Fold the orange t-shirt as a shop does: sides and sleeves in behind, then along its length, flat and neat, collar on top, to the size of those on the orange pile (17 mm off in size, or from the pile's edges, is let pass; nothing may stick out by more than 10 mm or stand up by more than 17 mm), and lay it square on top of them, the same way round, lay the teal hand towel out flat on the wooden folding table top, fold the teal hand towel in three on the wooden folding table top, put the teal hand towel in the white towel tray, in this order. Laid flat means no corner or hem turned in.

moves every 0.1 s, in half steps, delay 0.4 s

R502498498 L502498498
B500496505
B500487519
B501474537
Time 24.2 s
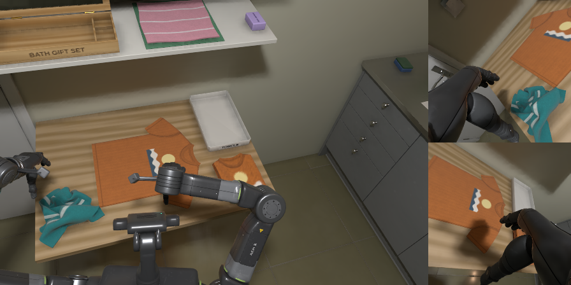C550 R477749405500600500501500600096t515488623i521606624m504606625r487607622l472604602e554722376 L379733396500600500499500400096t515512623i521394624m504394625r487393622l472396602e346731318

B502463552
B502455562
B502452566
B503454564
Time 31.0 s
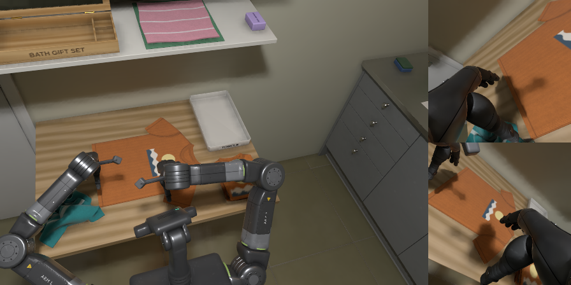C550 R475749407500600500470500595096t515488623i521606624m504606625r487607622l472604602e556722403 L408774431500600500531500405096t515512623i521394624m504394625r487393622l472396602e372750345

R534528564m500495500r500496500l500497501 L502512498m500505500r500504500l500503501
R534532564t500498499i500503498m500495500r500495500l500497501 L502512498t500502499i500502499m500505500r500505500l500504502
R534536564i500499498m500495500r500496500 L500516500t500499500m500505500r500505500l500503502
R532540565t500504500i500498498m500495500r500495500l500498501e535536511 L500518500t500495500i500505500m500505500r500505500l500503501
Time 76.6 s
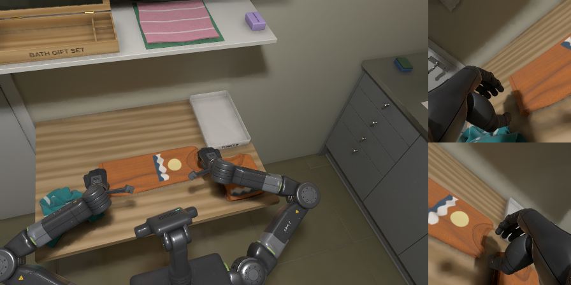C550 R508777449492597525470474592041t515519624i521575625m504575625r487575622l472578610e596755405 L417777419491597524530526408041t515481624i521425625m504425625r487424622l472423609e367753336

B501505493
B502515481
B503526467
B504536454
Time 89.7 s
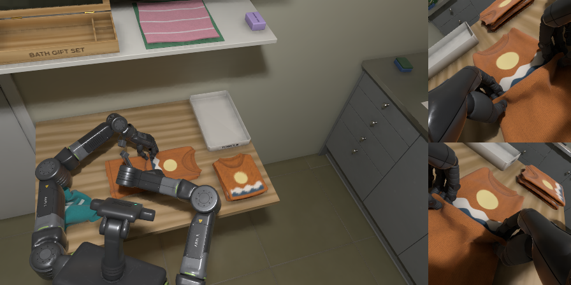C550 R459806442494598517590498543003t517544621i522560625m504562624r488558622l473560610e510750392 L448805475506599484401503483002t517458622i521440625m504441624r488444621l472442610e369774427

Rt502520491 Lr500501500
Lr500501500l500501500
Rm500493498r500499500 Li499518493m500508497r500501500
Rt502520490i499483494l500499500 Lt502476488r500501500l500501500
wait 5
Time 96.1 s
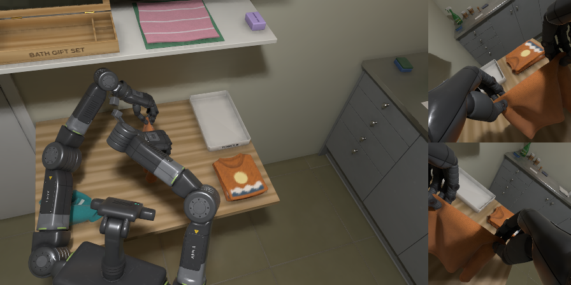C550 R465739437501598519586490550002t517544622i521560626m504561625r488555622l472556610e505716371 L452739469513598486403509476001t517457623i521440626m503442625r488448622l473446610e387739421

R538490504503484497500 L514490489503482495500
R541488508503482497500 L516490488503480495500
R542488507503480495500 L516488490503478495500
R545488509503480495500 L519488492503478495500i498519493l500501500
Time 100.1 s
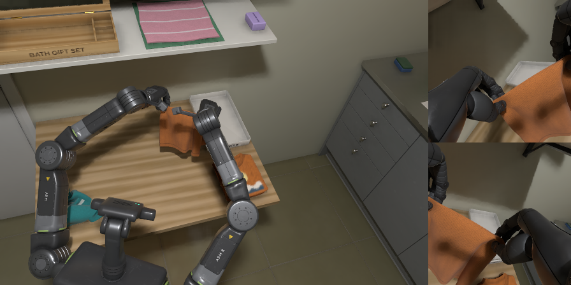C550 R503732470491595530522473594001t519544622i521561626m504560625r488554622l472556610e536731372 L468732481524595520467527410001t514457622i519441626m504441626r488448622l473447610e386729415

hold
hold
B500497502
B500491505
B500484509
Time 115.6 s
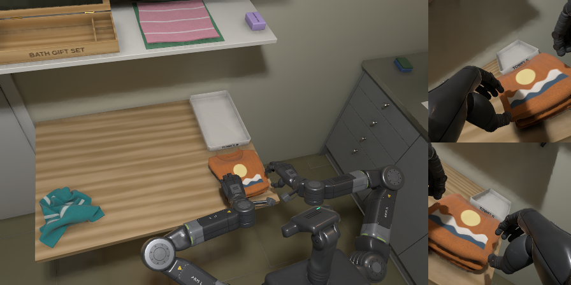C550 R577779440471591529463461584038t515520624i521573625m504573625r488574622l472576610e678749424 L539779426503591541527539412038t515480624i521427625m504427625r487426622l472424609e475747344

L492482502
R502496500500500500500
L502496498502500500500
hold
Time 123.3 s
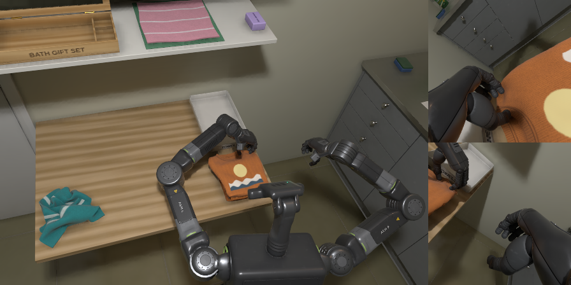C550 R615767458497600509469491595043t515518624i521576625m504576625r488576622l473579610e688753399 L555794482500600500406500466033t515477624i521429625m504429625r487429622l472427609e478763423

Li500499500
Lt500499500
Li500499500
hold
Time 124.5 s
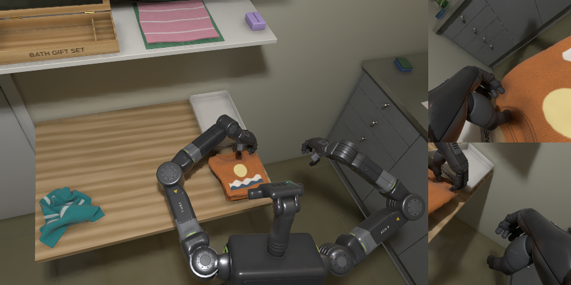C550 R615767458497600509469491595043t515518624i521576625m504576625r488576622l473579610e688753399 L555795482501600500406501466032t515476624i522430626m504429625r487429622l472427609e478763423

Lt500497500i500503500r500506500l500506500
L498504498t501490498i500506498m500502499r500507500l500507500
Lt501485497i500509498m500504499
Lr500503500l501503500
Lt501488496i499508498m500504499
Lt500493498m500504500r500503500l500503500
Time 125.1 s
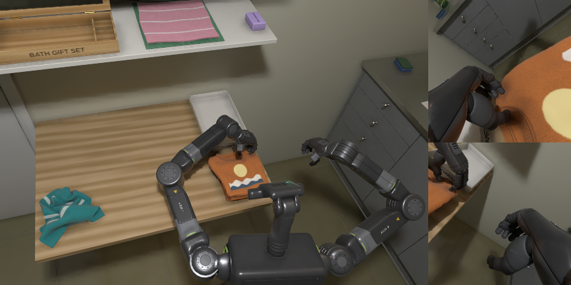C550 R615767458497600509469491595043t515518624i521576625m504576625r488576622l473579610e688753399 L556795482501600500406501466031t515476624i521431626m504430625r487431622l472429609e478764423

Lt499500500i500502500m500502500
L499500496t499505502i500500501r500503500l500503500
L499502496t499506502i500499501
Lt500506502m500500501r500502500l500502500
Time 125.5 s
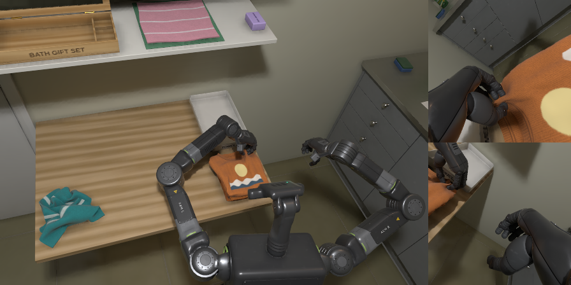C550 R615767458497600509469491595043t515518624i521576625m504576625r488576622l473579610e688753399 L556795482501600500406501466010t516461621i521439624m504434624r487437622l473435609e478764423

Lt500505502i501498501
hold
Lt500503501i500497501r500499500l500499500
Lt500504501r500495500l500495500
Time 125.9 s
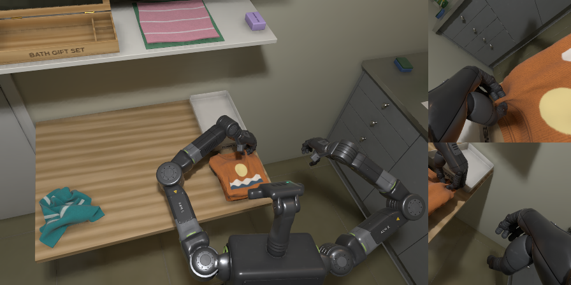C550 R615767458497600509469491595043t515518624i521576625m504576625r488576622l473579610e688753399 L556796482501600500406501466010t515463622i520441624m504436624r487440622l472438609e478764423

Li500496501m500501500
Lr500499500l500499500
Lt500501500i501497501m500500501r500504500l500504500
Lt501492498i500502500m500502500
L498502498t501484495i500506498m500504498
Lt502479493i500509497m500506498
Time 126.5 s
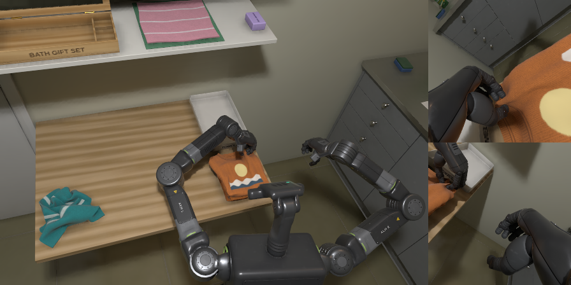C550 R615767458497600509469491595043t515518624i521576625m504576625r488576622l473579610e688753399 L556795482501600501406501466014t515467623i520440624m504436625r487437622l472435609e478764423

Lt502480491i500511496m500506498r500501500l500501500
Lt502483492i499511496m500506498r500502500l500502500
L499502496t502482491i499512496
Lm500505498r500502500l501502500
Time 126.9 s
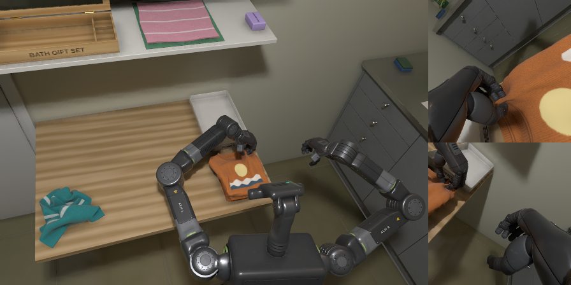C550 R615767458497600509469491595043t515518624i521576625m504576625r488576622l473579610e688753399 L556795482501600501406501466006t516460622i521441624m504438625r487441622l472439609e478764423

Lt502482492i499513496r500502500
Lm501506498l500502500
L498504498t503481491i500514495
Lt503480490i500515494m501506498r500502500l500502500
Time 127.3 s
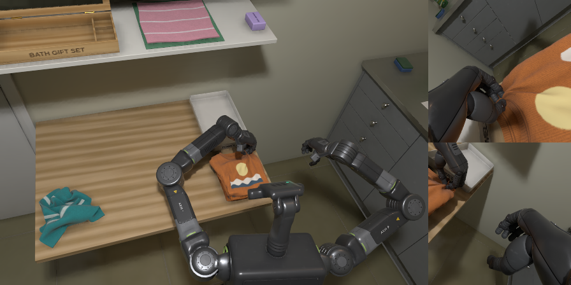C550 R615767458497600509469491595043t515518624i521576625m504576625r488576622l473579610e688753399 L556796482501600500406501466000t516456621i521442624m504441624r487443622l472441609e478764423

Lt503479490
L500502498m500506498
hold
Li499516494m500507497l500501500
Lr500501500
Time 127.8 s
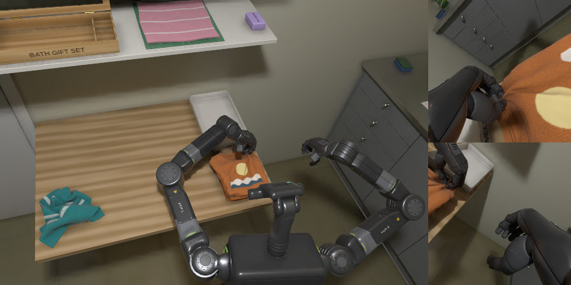C550 R615767458497600509469491595043t515518624i521576625m504576625r488576622l473579610e688753399 L555796482501600501406501466000t516456621i521442625m505442624r487445622l472443609e477764423

hold
Lt502478489
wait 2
L499488496500498500500
L499478494500496502500
L498466492500496502500
L498458490500494502500
L497452488500492500500m500506498l500501500
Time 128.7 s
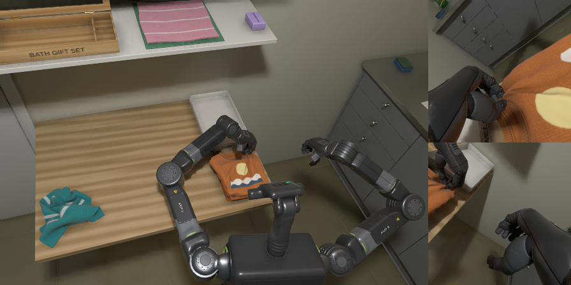C550 R615767458497600509469491595043t515518624i521576625m504576625r488576622l473579610e688753399 L555795482501600500406501466000t516456622i521442625m504443624r487447622l472445609e478764423

L495450487500490500500i499517493
L493448485500486498500
L492448481502480498500t503478489r500501500e486464485
L491448475502476498500
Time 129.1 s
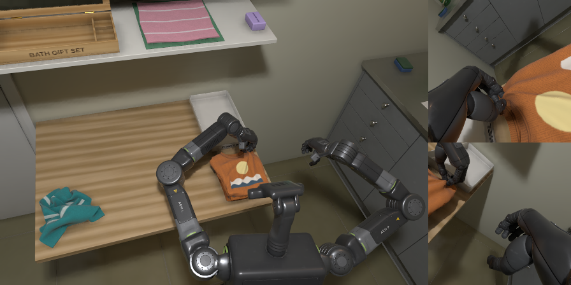C550 R615767458497600509469491595043t515518624i521576625m504576625r488576622l473579610e688753399 L555789481499600500407500463000t516455622i521442625m504444624r487447622l472445609e478761422

L488448472502476500500
L485448470502474498500
L485448468502474498500
L483450467502474498500
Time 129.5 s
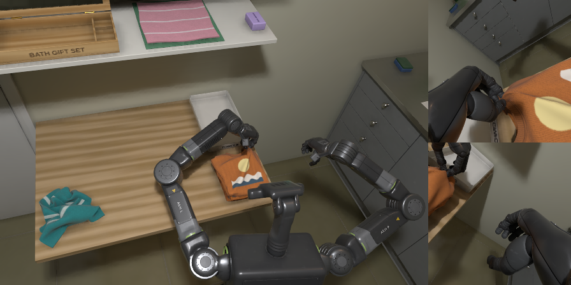C550 R615767458497600509469491595043t515518624i521576625m504576625r488576622l473579610e688753399 L555781478500600500411500455000t515455622i520442625m504445624r487447622l472446609e476756420

L482454463502476498500
L481458461502478498500
L481460461500478498500
L482462463500480500500
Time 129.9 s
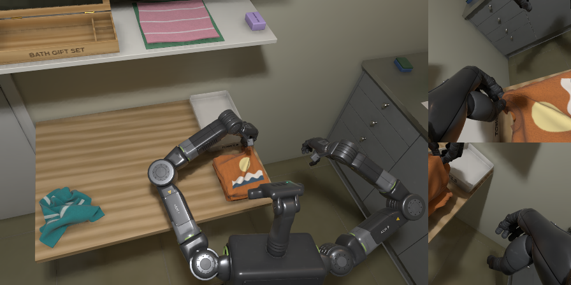C550 R615767458497600509469491595043t515518624i521576625m504576625r488576622l473579610e688753399 L552770472501600502421502439000t515455622i520442625m504445624r487448622l472446609e472749416

L482466465500482500500e482476473
L483472469502484500500e486474474
L486478472502486498500e485484479
L490486482
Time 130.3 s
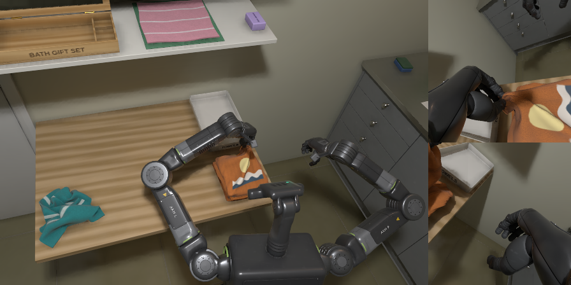C550 R614767458497600509469491595043t515518624i521576625m504576625r488576622l473579610e688753399 L549762465503600503431504427000t515455622i520442625m504445624r487448622l472446609e467743411

hold
hold
hold
hold
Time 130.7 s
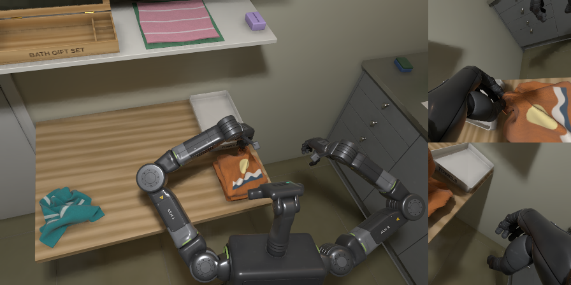C550 R615767458497600509469491595043t515518624i521576625m504576625r488576622l473579610e688753399 L546758460503600504439505421000t515455622i520442625m504445624r487448622l472446609e464739406

R488500501 L492500493500496500500
R477502505500498500500 L487500486500492500500
R465504508498496498500 L480502482500488500500
R461504510498496498500 L477502480502486500500
R455506512498494498500 L475504479502484500500
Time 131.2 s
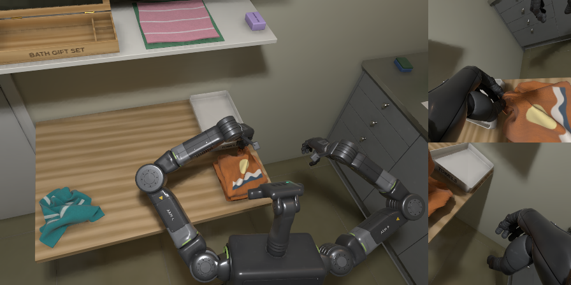C550 R614767458497600509469491595043t515518624i521576625m504576625r488576622l473579610e688753399 L546757460503600504439505421000t515455622i520442625m504445624r487448622l472446609e464739405

R452508513498494498500 L473504477502484500500
R450508513498494498500 L472504475500484500500
R448508513498494498500 L470504474500482500500
R446508516498494500500 L470504474500482500500
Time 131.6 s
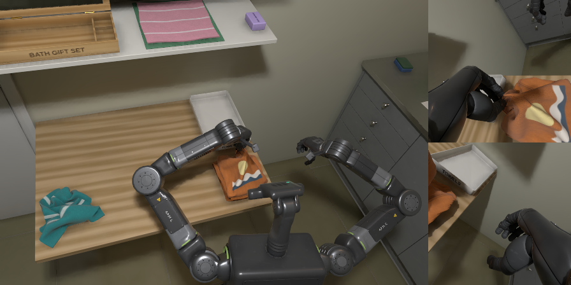C550 R609768460498600507467492594043t515518624i521576625m504576625r488576622l473579610e685751403 L543758457503600505445505417000t515455622i520442625m504445624r487448622l472446609e461738403

R444510516498494500500 L470504474502480500500
R444510516498494498500e458486534 L470504474502480500500e480496472
R442510517498494498500 L469506472502480500500
R444508514498494498500 L469504472500482500500
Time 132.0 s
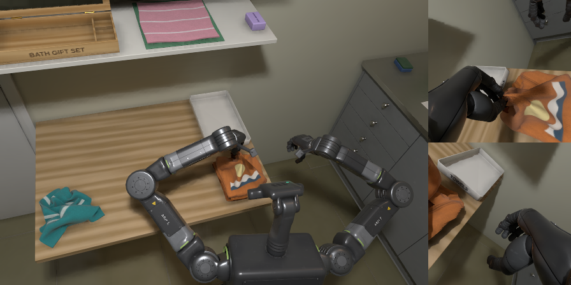C550 R600770463498600506463494593043t515518624i521576625m504576625r488576622l473579610e679750410 L538759453502600505455506411000t515455622i520442625m504445624r487448622l472446609e457739398

R446508514498494498500 L472504473500482500500
R450508515498494498500 L472504475500482500500
R452508514498494500500 L475504477500484500500
R455506512498494500500 L475504479500484500500
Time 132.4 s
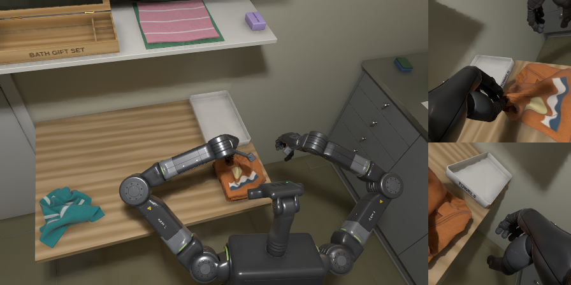C550 R589772466499600503460497591043t515518624i521576625m504576625r488576622l473579610e671747416 L532761448502600507467507406000t515455622i520442625m504445624r487448622l472446609e452738393

R459506511 L479502480502486500500
R465504510498496500500 L482502481502488500500
R471504508 L484502483500490500500
R482502504500498500500
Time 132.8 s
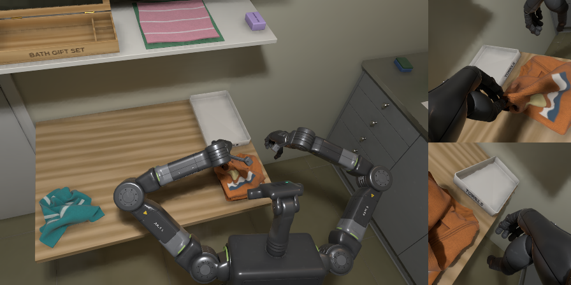C550 R579774469500600501456499590043t515518624i521576625m504576625r488576622l473579610e662747422 L526762444502600507478508403000t514455621i520442625m504445624r487448622l472446609e449739389

hold
hold
hold
hold
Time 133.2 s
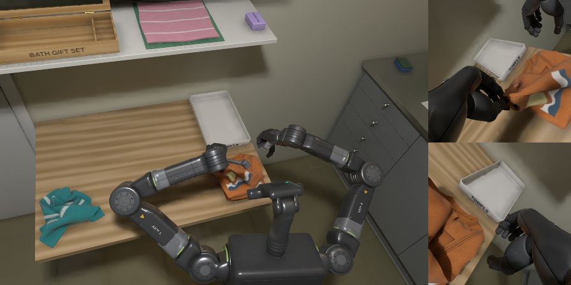C550 R571775471500600500453500588043t515518624i521576625m504576625r488576622l473579610e656747425 L522763440501600508487509401000t514455621i520442625m504445624r487448622l472446609e447739385

hold
R504496499
L503498497
hold
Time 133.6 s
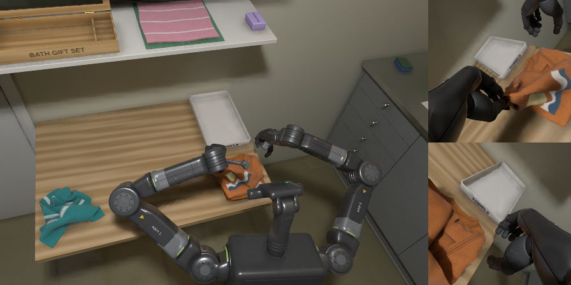C550 R570776472500600500453500588043t515518624i521576625m504576625r488576622l473579610e655746426 L522763440501600508488508401000t514455621i520442625m504445624r487448622l472446609e447739385

hold
R502498498
hold
R498502498l500499500
R488506501500502500500
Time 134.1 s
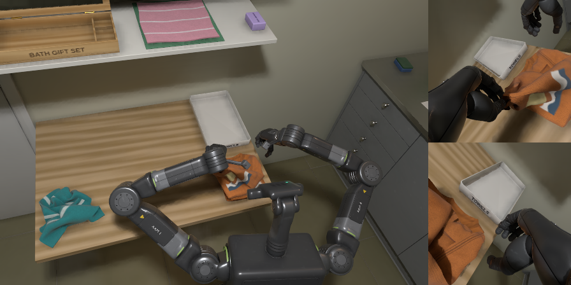C550 R571775472500600500453500588043t515518624i521576625m504576625r488576622l473579610e655746426 L522763440501600508488508401000t514455621i520442625m504445624r487448622l472446609e447739385

R478512503500504500500t500503500i500499500m500499500r500499500
R473518506500506500500t500507500i500497500m500498500
R471522506500506500500t500502500i500499500m500499500r500498500l500498500
R473526506500508500500t500508499i500496500m500497500
R476528503500508500500t500498500i500499500m500499500r500498500
R482532502500508500500
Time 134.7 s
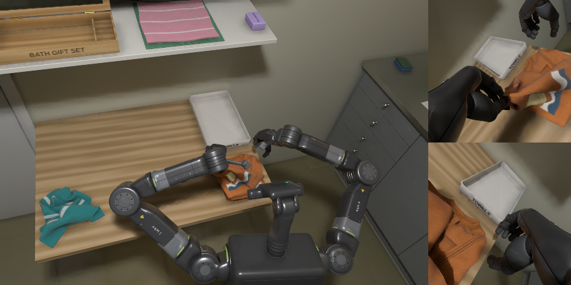C550 R568777472500600500455500589042t515519624i521575625m504575625r488576622l473578610e654747426 L522763440501600508488508401000t514455621i520442625m504445624r487448622l472446609e447739385

R490532500500506500500
R494530499e497510505
R498528498e500506502
R498526498e501512504
